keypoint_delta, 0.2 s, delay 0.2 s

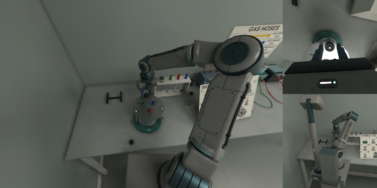R 32 551 496, 1 100 1, 92 -2 38, 41. Base. Camera 734, 0 74 67, 100 0 0

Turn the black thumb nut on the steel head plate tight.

R500501501508500486490500515 B500500500
